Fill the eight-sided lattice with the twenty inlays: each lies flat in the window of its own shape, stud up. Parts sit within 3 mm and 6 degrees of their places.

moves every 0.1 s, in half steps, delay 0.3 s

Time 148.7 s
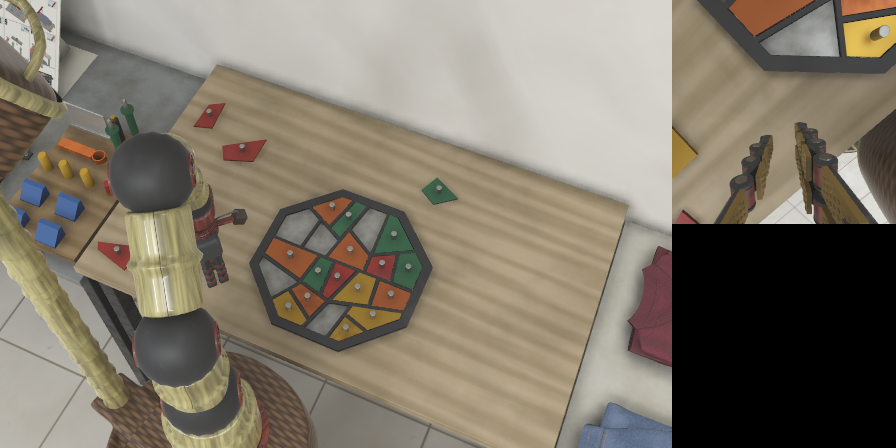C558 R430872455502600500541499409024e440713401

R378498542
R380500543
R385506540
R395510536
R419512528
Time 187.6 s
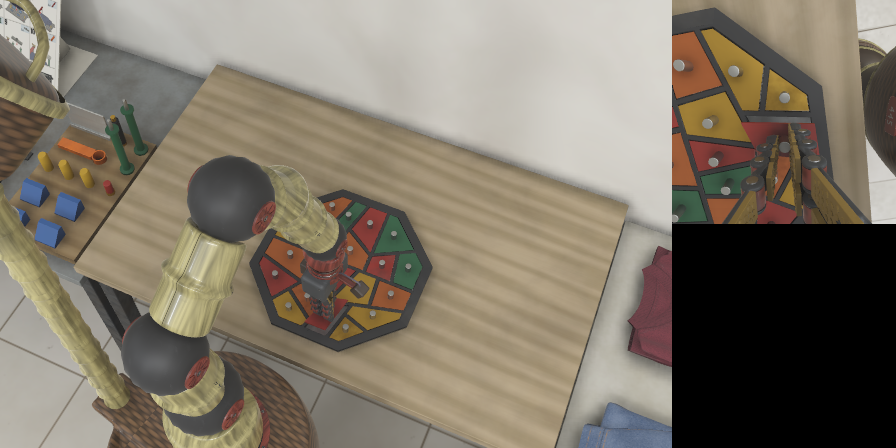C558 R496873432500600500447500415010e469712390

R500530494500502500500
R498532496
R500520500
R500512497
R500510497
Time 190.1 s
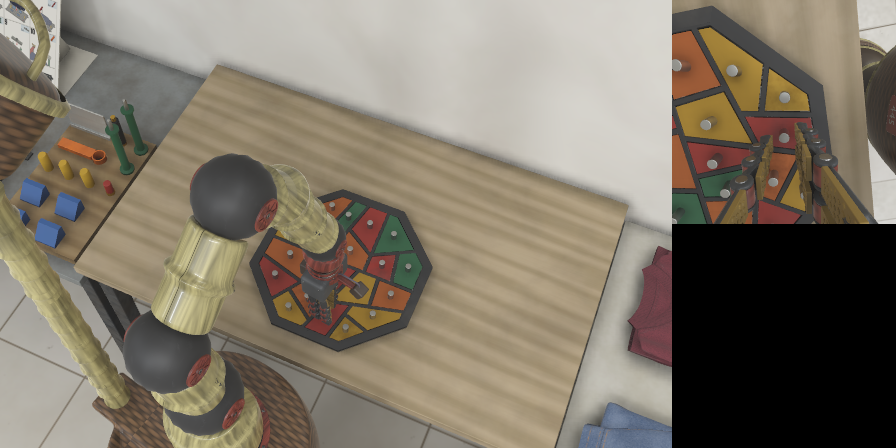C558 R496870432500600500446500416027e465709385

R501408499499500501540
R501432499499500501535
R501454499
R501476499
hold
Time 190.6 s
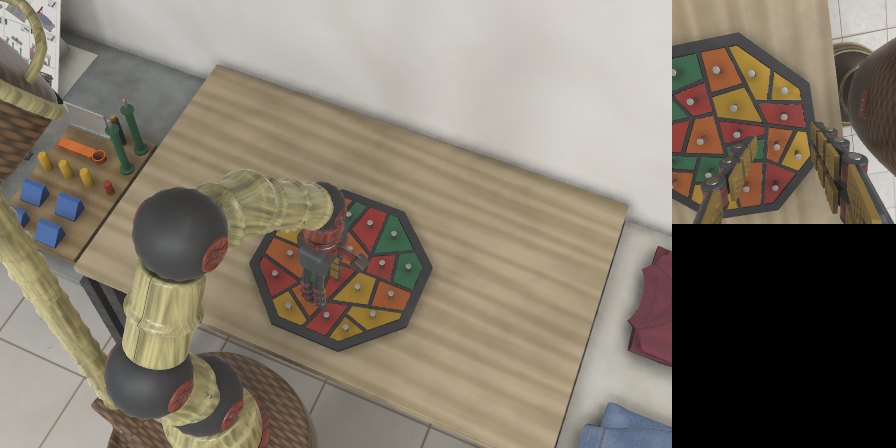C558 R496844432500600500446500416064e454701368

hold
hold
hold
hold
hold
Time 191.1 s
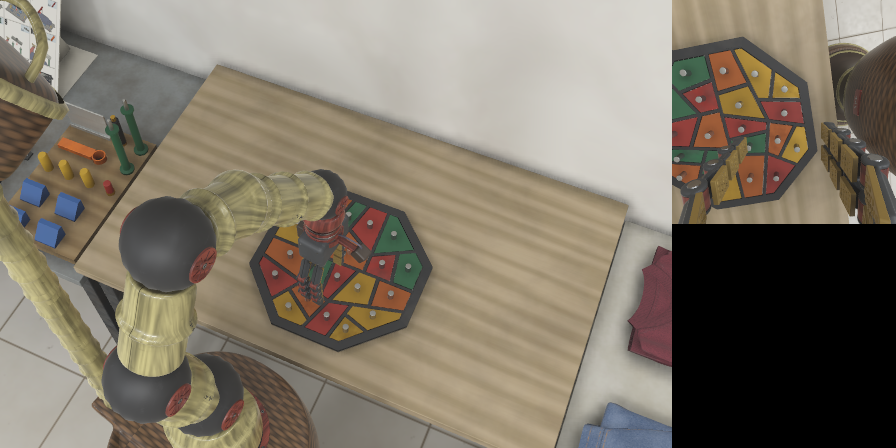C558 R496840432500600500446500416089e453700367

hold
hold
hold
hold
hold
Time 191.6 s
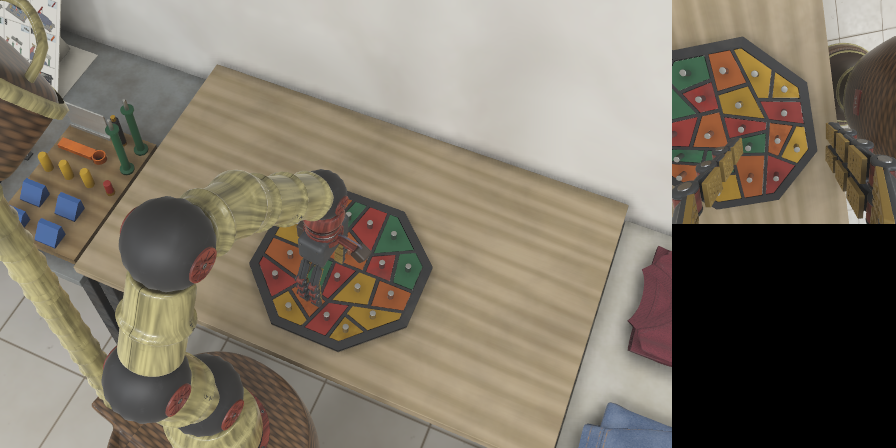C558 R496840432500600500446500416090e453700367

hold
hold
hold
hold
hold
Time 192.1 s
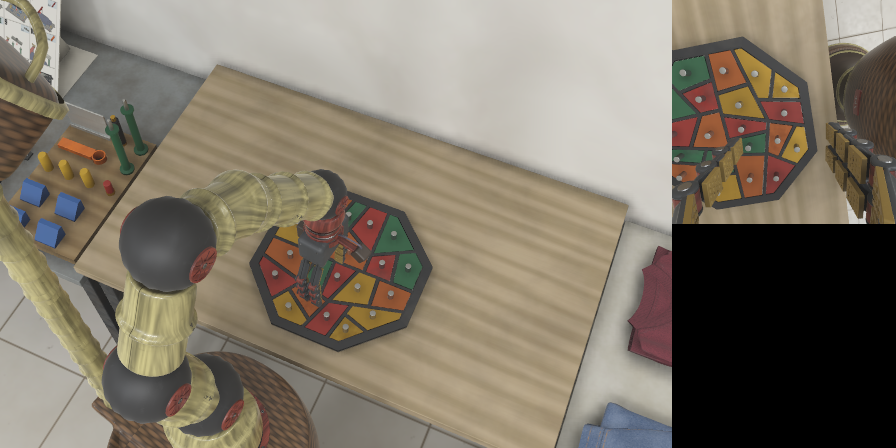C558 R496840432500600500446500416090e453700367

done
